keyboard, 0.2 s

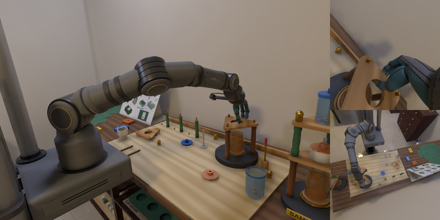R 299 318 809, 9 100 1, 72 -7 69, 21, tips 13 21 104, 17 55 105, 4 54 105. Base. Camera 492, -2 30 95, 100 8 0

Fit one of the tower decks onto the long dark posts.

> x2 thumb -1 -14 3 index 0 10 3 middle 0 5 2
